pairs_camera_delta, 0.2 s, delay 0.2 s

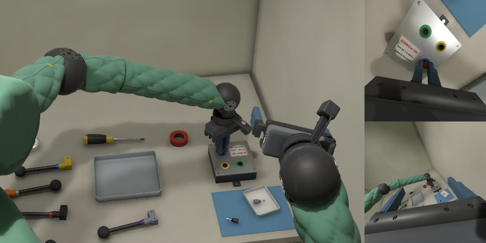R 191 0 1060, 1 -39 92, 97 22 8, 110. L 125 87 1848, -1 75 66, -80 39 -45, 13. Camera 1340, 1 -75 -66

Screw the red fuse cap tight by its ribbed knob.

R: position x=+1 y=+0 z=+0 rotation rx=+0.0 ry=+0.1 rz=+0.0 | L: position x=+1 y=+0 z=+0 rotation rx=-0.3 ry=+38.6 rz=+34.1 grip=-5
